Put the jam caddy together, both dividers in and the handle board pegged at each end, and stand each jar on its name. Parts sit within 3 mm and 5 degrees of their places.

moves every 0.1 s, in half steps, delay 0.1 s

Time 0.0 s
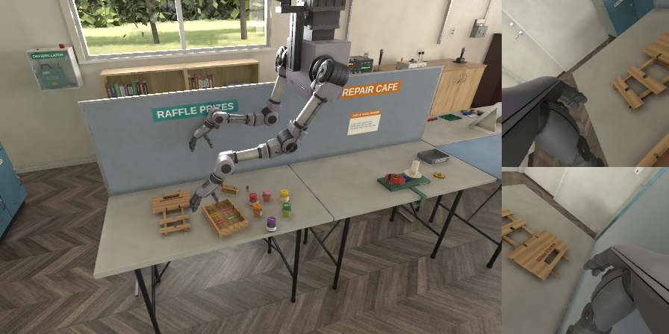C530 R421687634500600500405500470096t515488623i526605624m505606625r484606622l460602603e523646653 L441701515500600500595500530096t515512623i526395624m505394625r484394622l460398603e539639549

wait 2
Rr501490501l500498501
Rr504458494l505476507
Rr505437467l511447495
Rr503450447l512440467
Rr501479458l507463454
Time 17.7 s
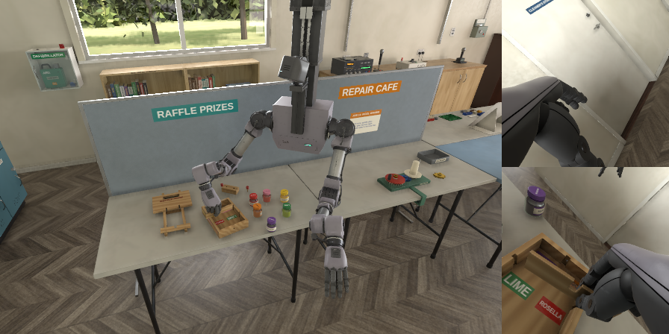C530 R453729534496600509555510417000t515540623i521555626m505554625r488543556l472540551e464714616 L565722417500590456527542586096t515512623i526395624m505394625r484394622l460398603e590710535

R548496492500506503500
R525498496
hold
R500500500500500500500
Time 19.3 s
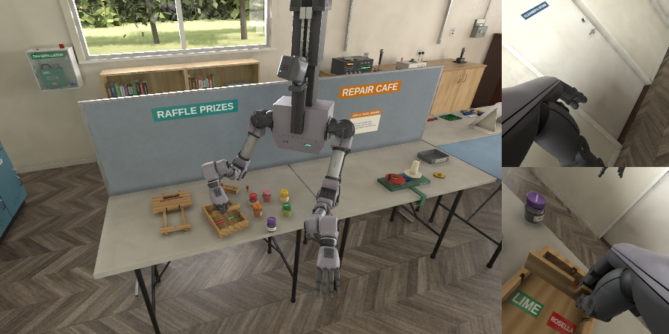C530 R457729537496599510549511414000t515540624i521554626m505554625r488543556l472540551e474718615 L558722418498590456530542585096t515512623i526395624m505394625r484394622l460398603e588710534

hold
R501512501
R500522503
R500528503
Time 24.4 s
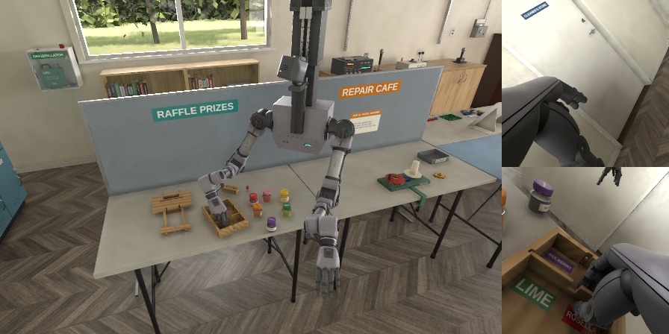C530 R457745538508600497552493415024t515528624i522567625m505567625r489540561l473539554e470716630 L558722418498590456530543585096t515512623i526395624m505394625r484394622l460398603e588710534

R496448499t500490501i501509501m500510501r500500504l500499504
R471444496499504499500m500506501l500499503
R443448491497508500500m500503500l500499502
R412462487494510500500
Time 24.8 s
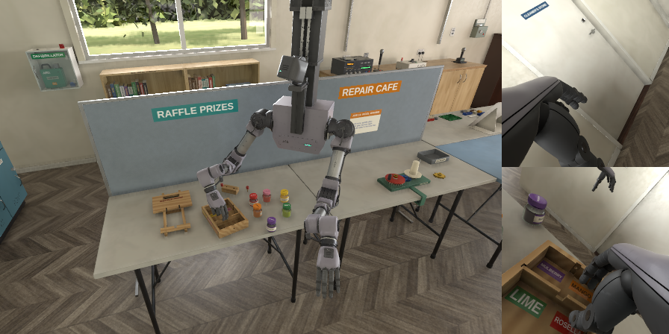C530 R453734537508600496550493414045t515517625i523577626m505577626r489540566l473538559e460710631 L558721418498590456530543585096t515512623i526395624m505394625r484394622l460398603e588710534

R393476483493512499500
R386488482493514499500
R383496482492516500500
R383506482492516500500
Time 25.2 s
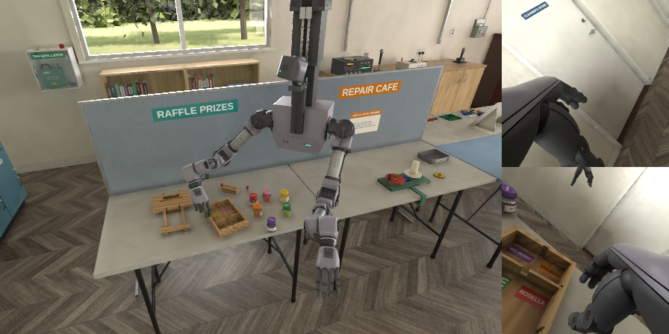C530 R429729533508599490541488410046t515516625i523577626m505578625r489540566l473537559e448700629 L558722418498590456530543585096t515512623i526395624m505394625r484394622l460398603e588710534

R386512482492514500500
R387520481492514500500
R392526482493514502500
R406532484494512503500
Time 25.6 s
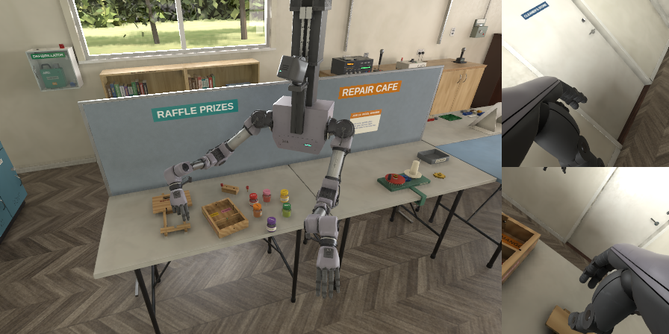C530 R404732529508598483531482407046t515516625i523577626m505578625r489540566l473537559e444695617 L558722418498590456530543585096t515512623i526395624m505394625r484394622l460398603e588710534

R426534486494510503500
R456538492
R486538498
R500526500
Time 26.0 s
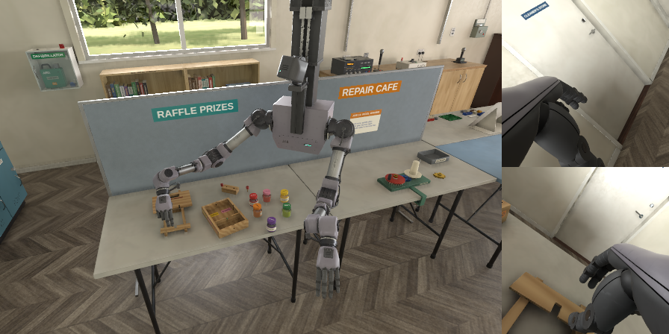C530 R390739527506598480526479406046t515516625i523577626m505578625r489540566l473537559e443691607 L558721418498590456530543585096t515512623i526395624m505394625r484394622l460398603e588710534

hold
hold
hold
R501518499500502500500
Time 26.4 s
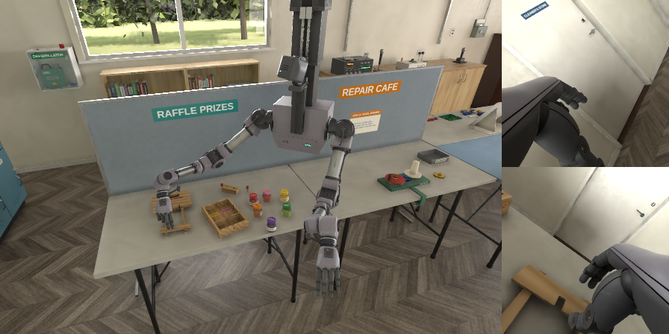C530 R390742527505598480526479406046t515516625i523577626m505578625r489540566l473537559e443692607 L558722418498590456530543585096t515512623i526395624m505394625r484394622l460398603e588710534

R503534497
R501536499
R501530499
R500518500
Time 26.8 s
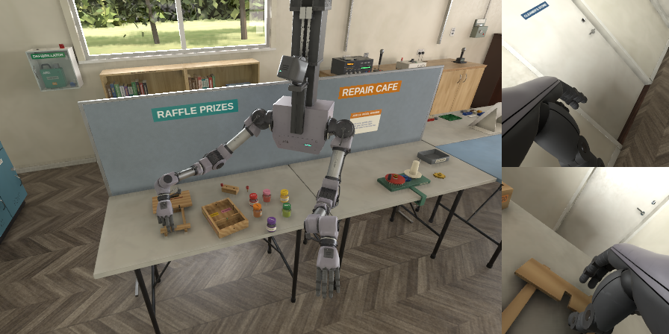C530 R390748527505598480525479406046t515516625i523577626m505578625r489540566l473537559e444692604 L558722418498590456530543585096t515512623i526395624m505394625r484394622l460398603e588710534

hold
hold
hold
Rt499504500i500495500m500497500
Rt499508500i499492500m500493500
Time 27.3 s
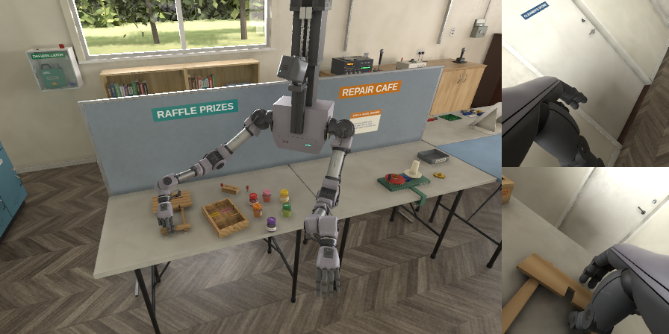C530 R390749527505598480525479405044t516517625i523576626m505577625r489540566l473537559e444692604 L558722418498590456530543585096t515512623i526395624m505394625r484394622l460398603e588710534

Rt499511500i499494500m500490500
Rt500505500i499494500m500495500
Rt500505500i500498500m500495500
Rt501503499i500497499m500498499
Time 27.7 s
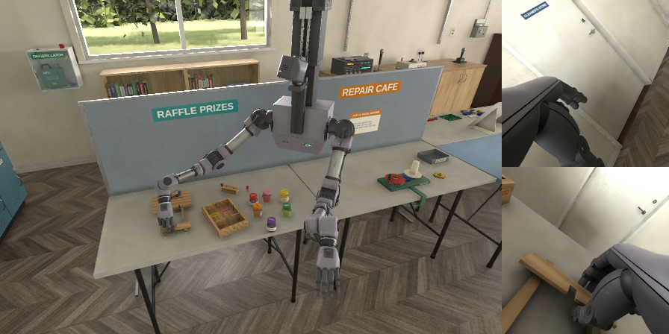C530 R390749527505598480525479405028t515526625i522568626m505568625r489540566l473537559e444692604 L558722418498590456530543585096t515512623i526395624m505394625r484394622l460398603e588710534

Rt501508498i500495499m500496499r500501498l500501498
Ri500495499r500500497l500500497
R500500500t500505499r500500497
Ri500498500m500498500r500500497l500500498
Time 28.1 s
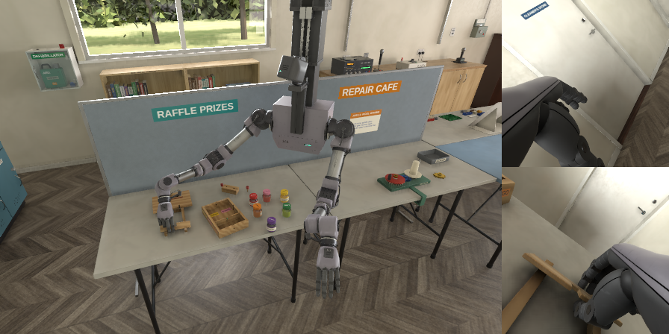C530 R391749527505598480525479405016t516533623i522564625m505565624r489540563l473537557e444692604 L558722418498590456530543585096t515512623i526395624m505394625r484394622l460398603e588710534

Rt500502500r500500497l500500498
Ri500499500r500500497l500500498
Rt500499500r500501498l500501498
R500496500t500503499i500497499m500498499
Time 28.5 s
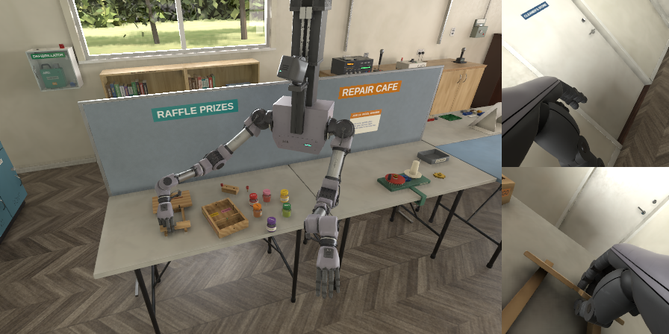C530 R391749527505598480525479405013t516535623i522563625m505563624r489541559l473538554e444692604 L558722418498590456530543585096t515512623i526395624m505394625r484394622l460398603e588710534

R500490497t499496501i500500501m500501501r500499507l500500505
R501484496t499500502i500498501m500498501r500499507
R501484496i500497501m500497502
R501488499t500503501i499494500m500496501
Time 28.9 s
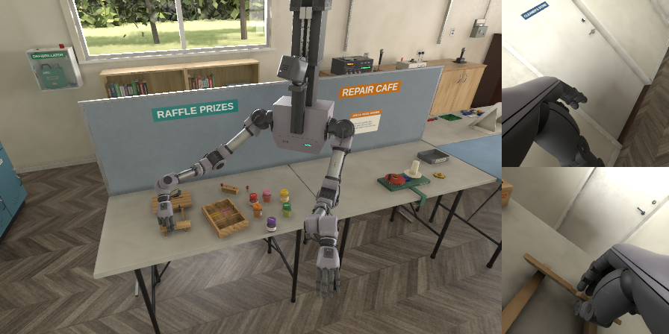C530 R391747526505598480525479405012t515534625i522560626m505561625r489540566l473538559e444692604 L558722418498590456530543585096t515512623i526395624m505394625r484394622l460398603e588710534

R500496500t500506500i499494500m500495500
Rt500506500i499494500m500494500
Rt500502499i500498499m500494499
Rt501504499i500496499m500498499
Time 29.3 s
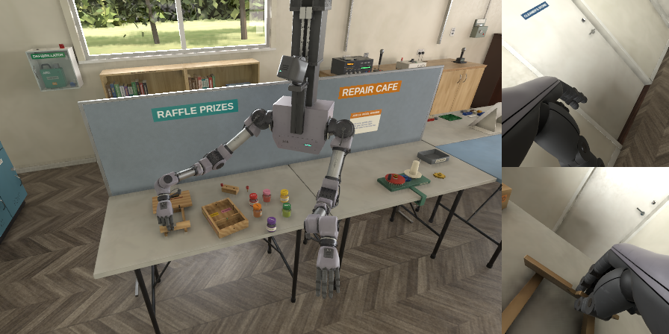C530 R391746526505598480525479406005t514537625i521556626m505556626r489540566l473538559e444692605 L558721418498590456530543585096t515512623i526395624m505394625r484394622l460398603e588710534

Rt501511496i499493497m500496497r500500498l500500499
Rt502518494i499491497m500494497r500500497l500500497
R501490501t503527488i499485494m500489494r500500497
R500472503t506537480i498479490m500483490r500500497l500500498
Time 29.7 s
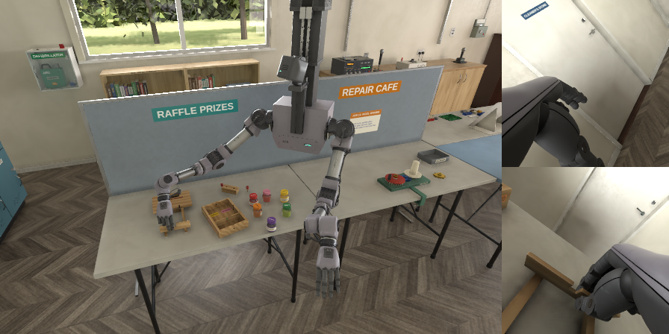C530 R391745526505598480525479406001t514540624i521555626m505556625r489540563l473538557e444692605 L558722418498590456530543585096t515512623i526395624m505394625r484394622l460398603e588710534

R510454507501496499500t506536479i498477489m500482489r500500497l500500498
R534444510503492500500m500481489r500500497l500500498
R560452514504486501500r500500497l500500498
R580470516506482500500t507535480r500501497l500501498
